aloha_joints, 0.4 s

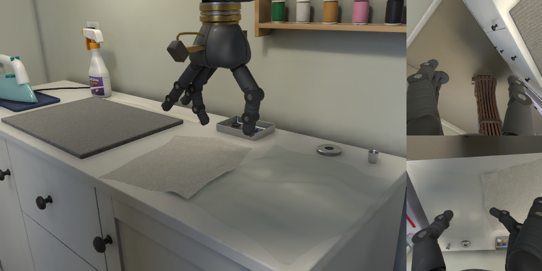R joints -12 53 106 52 -88 -34, 395 -472 129, 0 0 -100, 69 73 0, 70, tips 0 -51 145, 23 103 129, 0 37 147, -23 103 129. L joints 49 0 57 0 -106 90, 699 236 230, 0 0 -100, 0 -100 0, 126, tips 0 76 145, 23 -74 147, 0 -74 147, -23 -74 147. Torso joints 897. Camera -187 -430 314, 94 -2 -34, -3 -100 -4
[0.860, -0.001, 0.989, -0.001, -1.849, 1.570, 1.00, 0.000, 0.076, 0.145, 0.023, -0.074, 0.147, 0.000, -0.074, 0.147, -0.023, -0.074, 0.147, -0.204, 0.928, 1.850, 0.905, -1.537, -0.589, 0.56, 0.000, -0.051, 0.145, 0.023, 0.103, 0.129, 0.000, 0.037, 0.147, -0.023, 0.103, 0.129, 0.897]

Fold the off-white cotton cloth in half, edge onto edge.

[0.860, 0.000, 0.988, -0.001, -1.848, 1.570, 1.00, 0.000, 0.076, 0.145, 0.023, -0.074, 0.147, 0.000, -0.074, 0.147, -0.023, -0.074, 0.147, -0.132, 0.761, 1.848, 0.754, -1.638, -0.266, 0.33, 0.000, -0.036, 0.145, 0.023, 0.103, 0.129, 0.000, 0.022, 0.147, -0.023, 0.103, 0.129, 0.897]
